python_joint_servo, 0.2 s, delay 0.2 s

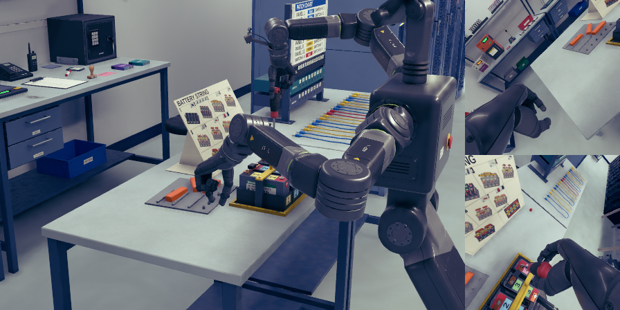R joints 129 40 -125 85 104 -97 125, 495 -296 307, 0 31 -95, 1 -95 -31, 29, tips 16 26 124, 24 69 125, 6 69 125, -10 42 57, -22 42 51. L joints 134 96 -127 128 76 -65 26, 366 371 201, 0 0 -100, -99 17 0, 6, tips 16 -32 124, 16 -62 126, 6 -43 74, -10 -40 66, -22 -39 59. Torso joints 374. Base. Camera -306 1658 792, 42 -85 -31, -90 -44 0
right.servo_j([2.260, 0.690, -2.173, 1.484, 1.817, -1.695, 2.174])
right.gripper.move(0.029)
right.move_thumb(0.016, 0.026, 0.124)
right.move_index(0.024, 0.069, 0.125)
right.move_middle(0.006, 0.069, 0.125)
right.move_ring(-0.010, 0.042, 0.057)
right.move_little(-0.022, 0.042, 0.051)
left.servo_j([2.343, 1.681, -2.212, 2.235, 1.318, -1.128, 0.457])
left.gripper.move(0.006)
left.move_thumb(0.016, -0.032, 0.124)
left.move_index(0.016, -0.062, 0.126)
left.move_middle(0.006, -0.043, 0.074)
left.move_ring(-0.010, -0.040, 0.066)
left.move_little(-0.022, -0.039, 0.059)
torso.move(0.374)
base.move(0.000, 0.000, 0.000)

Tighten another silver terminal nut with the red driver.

right.servo_j([2.235, 0.603, -2.224, 1.329, 2.048, -1.810, 2.856])
right.gripper.move(0.013)
right.move_thumb(0.017, 0.040, 0.121)
right.move_index(0.023, 0.064, 0.124)
right.move_middle(0.006, 0.061, 0.123)
right.move_ring(-0.010, 0.043, 0.056)
right.move_little(-0.021, 0.042, 0.051)
left.servo_j([2.343, 1.682, -2.212, 2.235, 1.319, -1.129, 0.457])
left.move_thumb(0.015, -0.032, 0.124)
left.move_little(-0.021, -0.039, 0.059)
